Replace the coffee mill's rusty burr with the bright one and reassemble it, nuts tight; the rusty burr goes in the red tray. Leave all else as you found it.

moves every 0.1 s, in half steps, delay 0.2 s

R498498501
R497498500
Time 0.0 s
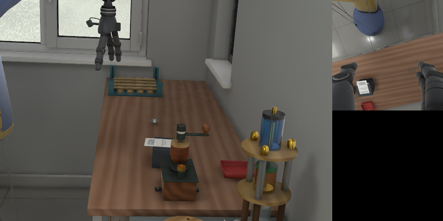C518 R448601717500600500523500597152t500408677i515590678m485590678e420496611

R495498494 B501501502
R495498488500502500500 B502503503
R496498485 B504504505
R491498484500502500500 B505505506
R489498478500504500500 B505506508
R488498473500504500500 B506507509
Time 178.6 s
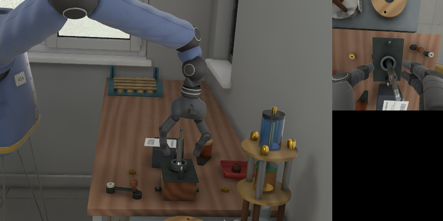C518 R523641607493600498400493496072t500452677i515547678m485547678e448519543

R530508585497528497500e547510555
R532506593499530496500e549516558
R530508598500530497500e552522558
R532508596500530497500e552522561
R532510596499530496500e549522564
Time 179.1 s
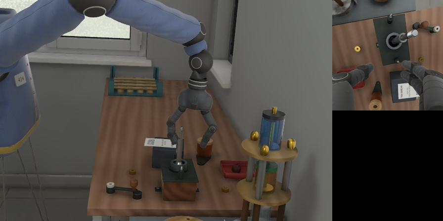C518 R531641628495600499402495522072t500452677i515547678m485547678e461522559

R532508596500530494500e546524563
R530508595502532496500e542526562
R530508595502532496500e541528567
R530508595502530496500e540528571
R529510590500528497500
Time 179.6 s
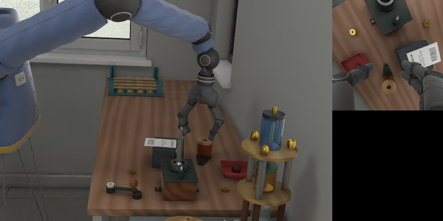C518 R540645655497600500413497550072t500452677i515547678m485547678e473527579

R524514574500526497500
R515518555502522496500
R506520529502514496500
R502520512502508499500
R498512504502504499500
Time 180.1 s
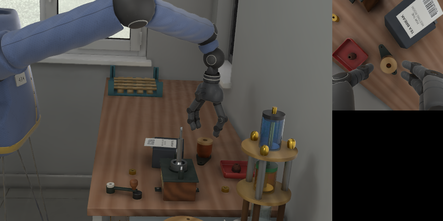C518 R547649674499600501428499569072t500452677i515547678m485547678e481534592

hold
hold
R498496501
hold
hold
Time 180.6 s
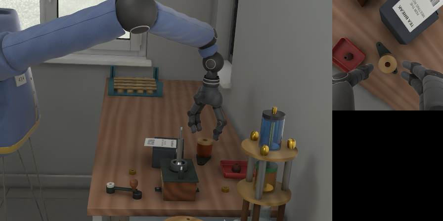C518 R547652675500600502430499571072t500452677i515547678m485547678e481535592

hold
R497498500
hold
R498498501
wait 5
R498508501
R498522501
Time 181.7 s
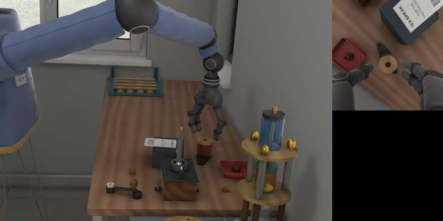C518 R547652675500600502430499571072t500452677i515547678m485547678e481535591

R498540501e514526507
R498550504e514530507
R498540504
R497526500
R497508500
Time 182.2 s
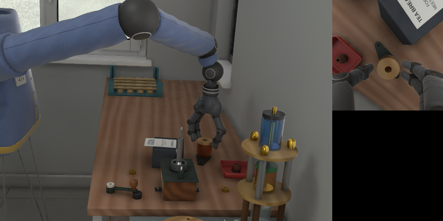C518 R547662675499600501430498571072t500452677i515547678m485547678e484541592

R497500503
hold
hold
hold
hold
Rt500508500i500491500m500492500
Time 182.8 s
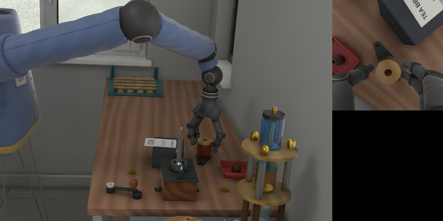C518 R547664675500600502430499571072t500452677i515547678m485547678e484542592

Rt500512500i500488500m500488500
Rt500512500i500488500m500488500
Rt500512500i500488500m500488500
Rt500504499i500497499m500498500
Rt500513496i500490497m500492498
Rt500522493i500484495m500485496
Rt500524492i500482495m500483495
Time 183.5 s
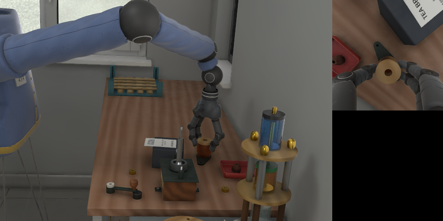C518 R547664675500600502430499571051t500462677i515536679m485536678e484542592

Rt500525492i500480495m500481495
hold
Rm500481495
hold
R498496501
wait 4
R497484503
R498472501500498500500
R498450501500496500500
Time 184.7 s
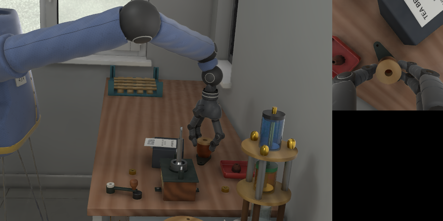C518 R547663675500600502430498571048t500464676i515535678m485535678e484542592

R497430497500496500500
R497414484498494501500e479454494
R495408470498492501500e473446486
R493412451500492500500e467450470
R493424436500492500500
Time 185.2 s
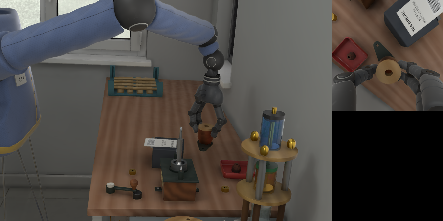C518 R547644671499600501426499567048t500464676i515535678m485535678e478530589

R492434426500492500500
R491442418498492501500
R486446415498492501500
R483448418498492501500e460472447
R477446420498492501500e457470450
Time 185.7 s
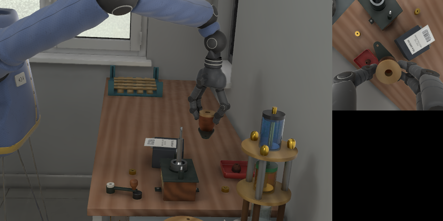C518 R545627650499600502421499561048t500464676i515535678m485535678e467520573

R471444422498492501500e447456456
R465444422498494501500e438448461
R459444424498494501500e438456458
R455446428500492500500e443470451
R451446429498492501500
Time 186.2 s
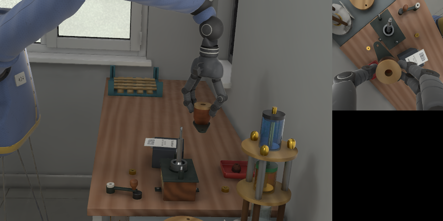C518 R536613627499600502417498555048t500464676i515535678m485535678e451508559

R450448432497492500500
R453454438498492501500
R459472448498494501500
R470494462498496501500
R481528477498496501500e493516477
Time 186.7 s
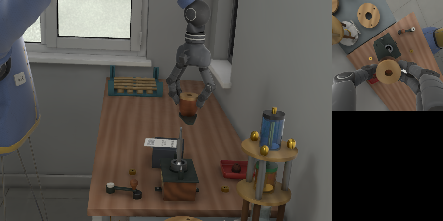C518 R524602608500600501413499549048t500464676i515535678m485535678e434503544

R489560491e510528481
R495582497498498501500e521540482
R497590503e527546482
R497586503500498500500e530554477
R497572503e527554477
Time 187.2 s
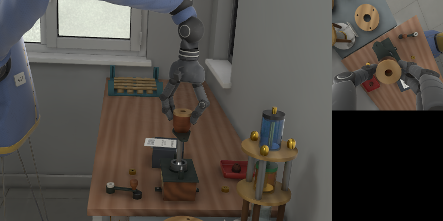C518 R521620605499600501412499547048t500464676i515535678m485535678e437511539

R497550503
R497528503
R497508503
hold
hold
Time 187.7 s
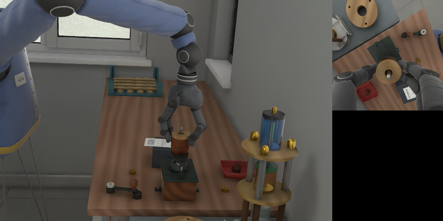C518 R521633605499600501411499546048t500464676i515535678m485535678e441519536

hold
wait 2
R497504503
R498512501
R500514503
R500512503
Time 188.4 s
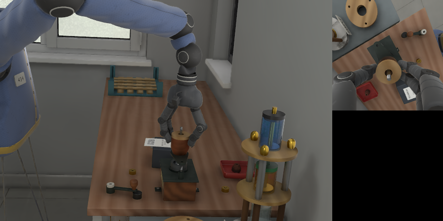C518 R521634605499600501411499546048t500464676i515535678m485535678e442520536

R497504503
hold
hold
hold
hold
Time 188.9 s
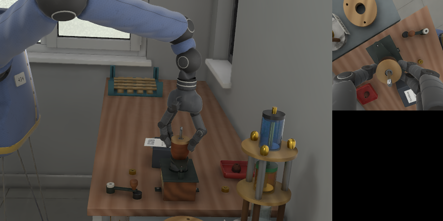C518 R521636605499600501411499546048t500464676i515535678m485535678e442521535

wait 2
R497504503
R497510503
R498510501
R498508501
hold
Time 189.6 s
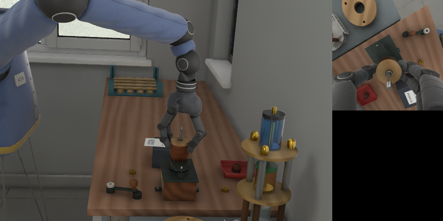C518 R521639605499600501411499546048t500464676i515535678m485535678e443522535

hold
hold
R498500501
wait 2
Rt500512497i500490498m500490498
R497498503t500501500i500499500m500499500
Rt500499500i500501500m500501500
Rt500498500i500503500m500503500
Rt500497500i500504500m500504500
R500496503t500493500i500507500m500507500
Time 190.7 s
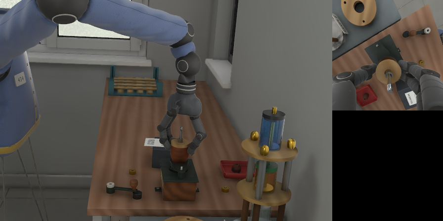C518 R521639605499600501411499546053t500462676i515537678m485537678e443523535

R500488503m500505500
R497476503i500504500
R497458503e488482502
R498444501e485474504
R497450503e488480505
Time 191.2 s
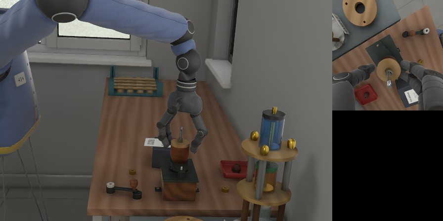C518 R521635605499600501411499546065t500455676i515543678m485543678e442520535

R498466504500500500500
R500482503
hold
hold
hold
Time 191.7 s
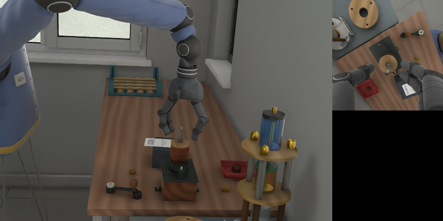C518 R521627605499600501411499546065t500455676i515543678m485543678e439517536

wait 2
R498486504500496500500t500508500i500492500m500492500
R496476508500494500500t500512500i500488500m500488500
R492478522500490500500t500512500i500488500m500488500
R490490540500486500500t500503500i500498500m500499500
R485512563498484501500t500510498i500492499m500493499e525496529
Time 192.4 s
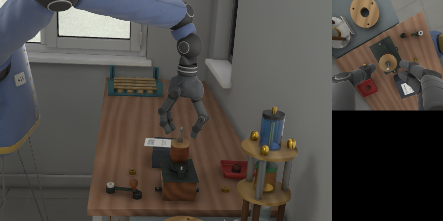C518 R521624606499600501410499543049t500463676i515536678m485535678e439515537

R479534578498484501500t500503500i500496500m500497500e535502536
R472544584500482500500t500504500i500495500m500496500e539512530
R462548579500480500500t500505499i500495499m500496499e536518524
R444550563502480499500t500519494i500485496m500485496e525520511
R427554546503478500500t500504499i500496499m500497499e513522497
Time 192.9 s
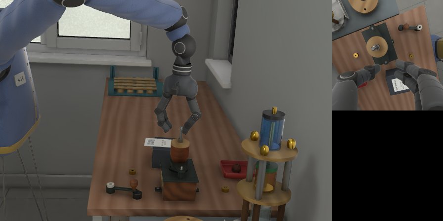C518 R516632625498600500404499528036t500471676i515528678m485529678e448515547

R416550524503478500500t500495502i500503501m500502501e501522483
R410550508501480502500t500489504m500507503e495524470
R415556499501480502500e497530469
R425564495501480502500e504536473
R445570497501480502500e514540483
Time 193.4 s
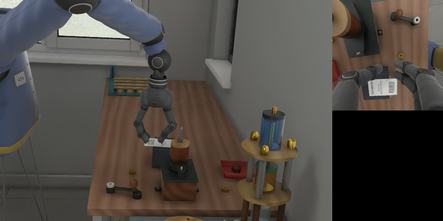C518 R495647633499600500400499508031t500473676i515526678m485527678e449520543

R466570500501482502500e525558484
R483554501498486501500e527564482
R494532500500492500500e517550486
R497512500e505526488
Re500510494
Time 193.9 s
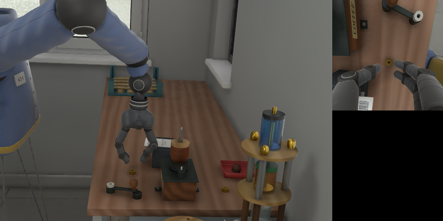C518 R484665632498600499400498491033t500472677i515527678m485528678e454533540

R497498503
hold
hold
hold
hold
hold
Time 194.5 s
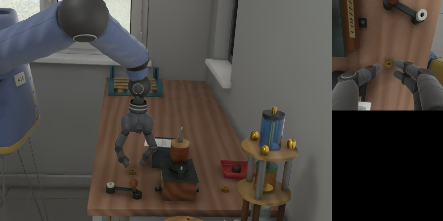C518 R484666632498600500400498491033t500472677i515527678m485528678e454534539

hold
R498504501
R498514501
R496524501
R496526501
R497522500
R498516501
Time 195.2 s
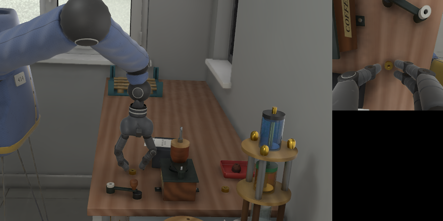C518 R484671631498600500400498491033t500472677i515527678m485528678e456537539

R498506501
hold
Rt500499500
hold
Rt500503501i500497501m500495500
Rt500511501i500489501m500487500
Ri500488500
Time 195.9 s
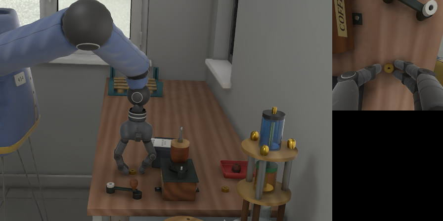C518 R484673631498600500400498491032t500472676i515527678m485527678e457538539

Rt500503499i500498499m500498499
Rt500503498i500497498m500498498
Rt500506497i500496498m500497498
Rt500508497i500494498m500494498
Rt500507498
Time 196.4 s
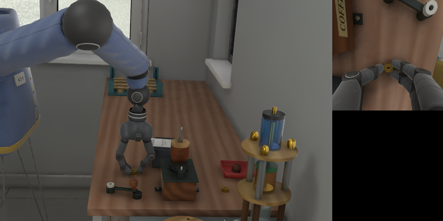C518 R484673631499600500400499491017t500479676i515519678m485518677e457539539

Rm500496499
hold
hold
R497490503
R500478503
R511460504
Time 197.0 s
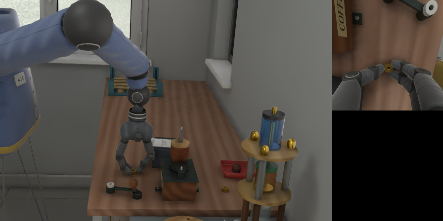C518 R484673631498600500400498491014t500480676i515518678m485517677e457538539

R525448508
R546442514e496466519
R565440518
R576438512
R575440502
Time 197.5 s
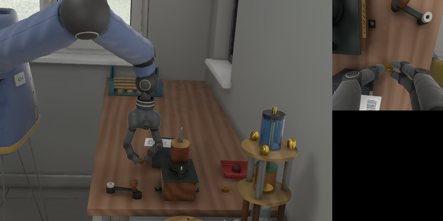C518 R494659634498600500400498491014t500480676i515518678m485517677e455530543

R571438485
R566438470e485474504
R557442462
R549450461
R537468466
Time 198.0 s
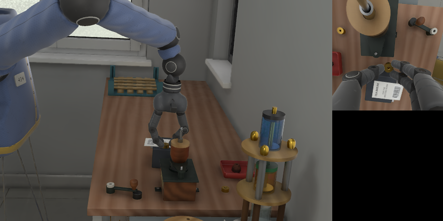C518 R513643628497600500400498491014t500480676i515518678m485517677e453523545

R526486475
R515504487
R505512496
R498508501
hold
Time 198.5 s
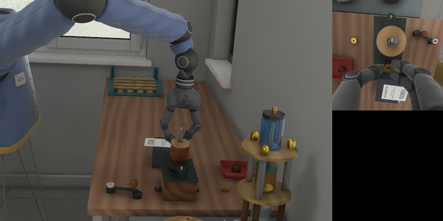C518 R520641622498600500400498491014t500480676i515518678m485517677e452523544

R497498503
hold
hold
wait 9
R497504503
R495508504
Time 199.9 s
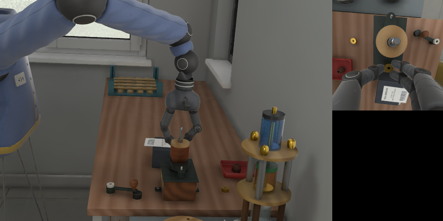C518 R520642622498600500400498491014t500480676i515518678m485517677e452524544

R497510503
R500512503
R498512501
R497508503
R497502503
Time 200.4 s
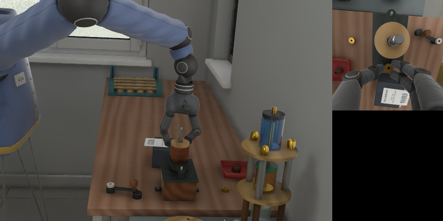C518 R520645622498600500400498491014t500480676i515518678m485517677e453526544

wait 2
Rt500505498i500496499m500497499
Rt500502500i500499500m500499500
R498496501t500499500i500501500m500501500
Rt500498500i500502500m500502500
Rt500497500i500504500m500504500
R497498503t500496500i500505500m500505500e501498502
R493496511500500497500t500492500i500509500m500511500
R487494519500500494500t500493500
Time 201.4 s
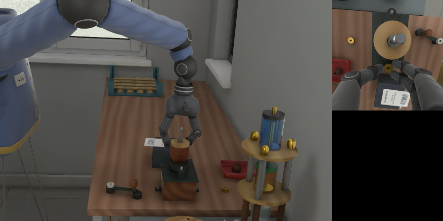C518 R520646622498600500400498491021t500477676i515521678m485520677e453526544

R477496525500498494500
R471498525
R475498505500500500500t500499500
R485498479
R489498459
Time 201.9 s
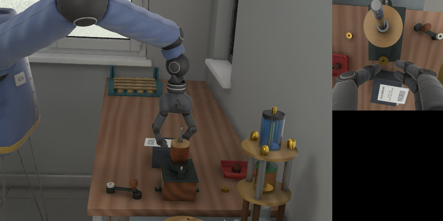C518 R515646626501600500400501491037t500470676i515529678m485529677e452525543

R486500449i500501501m500500501e473506465
R468504453t500507499
R457504471t500511499
R472504500t500512499
R498500528t500507499
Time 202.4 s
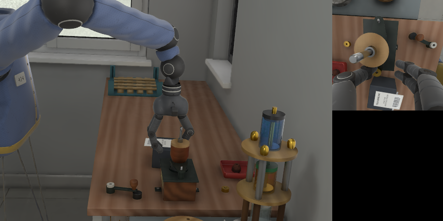C518 R510645616502600501400502491041t500466677i515530678m485530678e444526533

R508498546t500500499
R511498556t500493502
R527498548t500487504e531496539
R539500530t500484505
R524500501t500481505
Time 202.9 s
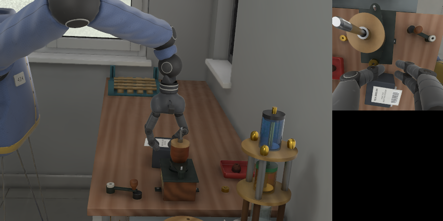C518 R511645626501600500400501491026t500481673i515530678m485530678e451525542

R501500473t500491502
R488496458t500501500
R484496453t500506499
R471498459t500512498
R458498472t500515497e474502469
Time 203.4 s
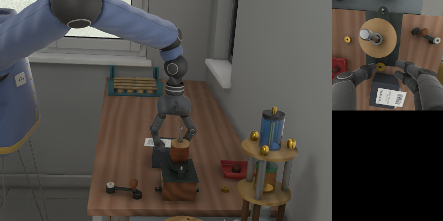C518 R514646619501600500400501490049t500458679i515530678m485529678e448526538

R471498503t500517496
R495498531
R508500546t500500499
R513498552t500493502
R526498546t500487504
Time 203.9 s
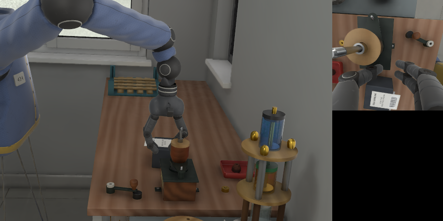C518 R509646620501600500400501491027t500480673i515530678m485529678e448525537

R537500531t500484506
R525500502t500481506e508502509
R502500475
R488494458t500500499
R484496453t500506499
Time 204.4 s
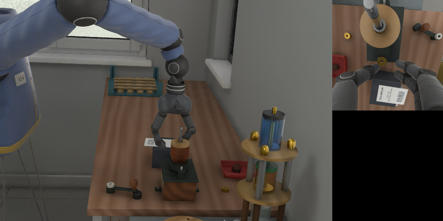C518 R515646624501600500400501491044t500463678i515530678m485529678e451525542

R471498459t500512498
R460498474t500515498
R471498503t500517497e493498495
R496498529t500511497
R508498546t500501500
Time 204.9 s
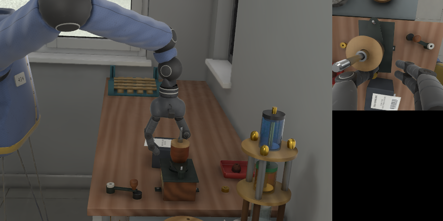C518 R509646616502600501400502491036t500471677i515530678m485529678e445526534

R512498555t500493502
R526496546t500487504
R540500532t500484505
R539502506t500481505
R525502486t500490502
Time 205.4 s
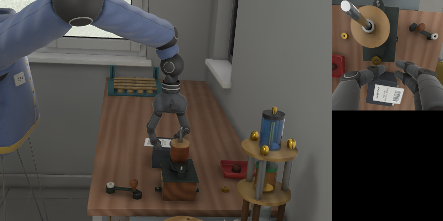C518 R514646627501600500400501491033t500473676i515530678m485529678e453525544

R510496487t500500499
Rt500504499
R497494503
hold
hold
